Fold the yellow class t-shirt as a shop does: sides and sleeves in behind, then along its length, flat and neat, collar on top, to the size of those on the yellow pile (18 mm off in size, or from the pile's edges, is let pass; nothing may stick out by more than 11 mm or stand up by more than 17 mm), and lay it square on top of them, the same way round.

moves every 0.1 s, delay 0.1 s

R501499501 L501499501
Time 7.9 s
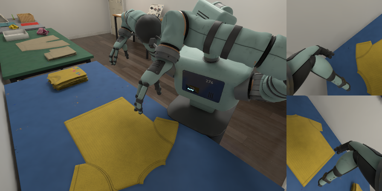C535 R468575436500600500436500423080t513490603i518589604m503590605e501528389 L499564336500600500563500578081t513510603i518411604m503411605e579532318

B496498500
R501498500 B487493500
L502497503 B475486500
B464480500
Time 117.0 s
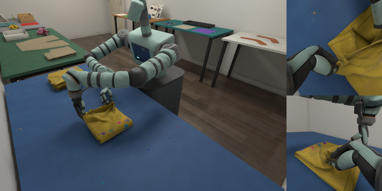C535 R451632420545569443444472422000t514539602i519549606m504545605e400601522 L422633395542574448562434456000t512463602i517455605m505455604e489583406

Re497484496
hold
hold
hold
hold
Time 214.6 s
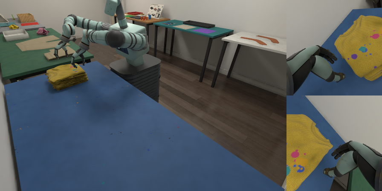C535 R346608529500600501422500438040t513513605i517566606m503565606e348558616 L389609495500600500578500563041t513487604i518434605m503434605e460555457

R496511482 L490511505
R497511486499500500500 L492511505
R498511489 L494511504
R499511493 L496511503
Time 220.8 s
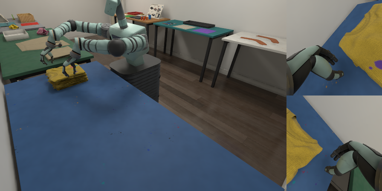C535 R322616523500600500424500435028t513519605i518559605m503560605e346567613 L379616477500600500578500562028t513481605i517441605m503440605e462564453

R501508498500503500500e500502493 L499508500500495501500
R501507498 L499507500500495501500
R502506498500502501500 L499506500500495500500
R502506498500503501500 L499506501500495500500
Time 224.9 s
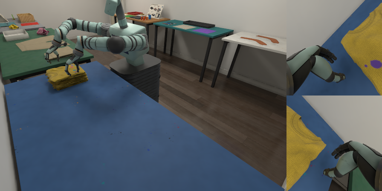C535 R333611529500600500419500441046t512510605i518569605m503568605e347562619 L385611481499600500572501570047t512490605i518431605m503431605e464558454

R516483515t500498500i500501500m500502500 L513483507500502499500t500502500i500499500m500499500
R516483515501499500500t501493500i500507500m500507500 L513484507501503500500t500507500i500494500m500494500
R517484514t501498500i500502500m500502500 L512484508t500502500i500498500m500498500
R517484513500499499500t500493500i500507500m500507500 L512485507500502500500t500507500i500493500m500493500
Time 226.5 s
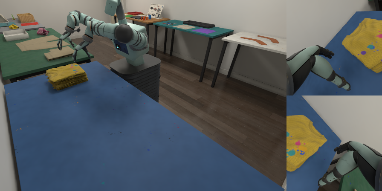C535 R353594546500600500422500438080t513489603i518587605m503589605e353552634 L399594490500600500578500562081t513510603i518411604m503410605e474547454

hold
hold
hold
hold
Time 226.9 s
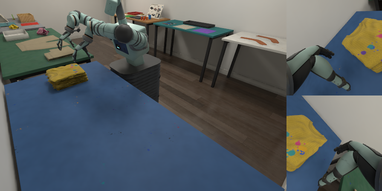C535 R353594546500600500422500438080t513489603i518587605m503589605e353552634 L399594490500600500578500562081t513510603i518411604m503410605e474547454

hold
hold
hold
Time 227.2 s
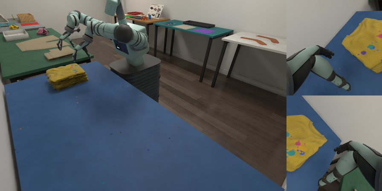C535 R353594546500600500422500438080t513489603i518587605m503589605e353552634 L399594490500600500578500562081t513510603i518411604m503410605e474547454

hold
hold
hold
hold
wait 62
done
